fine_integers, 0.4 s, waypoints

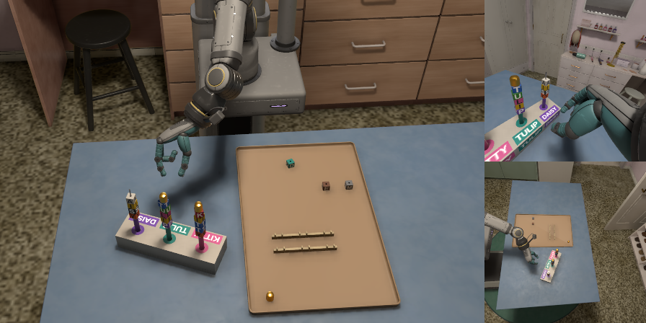R 536 -163 982, 54 -6 -84, -10 -100 1, 13, tips 13 21 105, 13 58 106, 5 36 62. Base. Camera 1371 -81 1852, -70 5 -71, 8 100 0
53556,-16308,98170,29736,-1378,8837,1320,1291,2140,10467,1301,5820,10596,514,3621,6185,0,0,0

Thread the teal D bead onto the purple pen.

45972,-2024,94516,30511,1797,7917,1340,1307,2075,10468,1296,5803,10592,507,3629,6204,-1,-4,-1
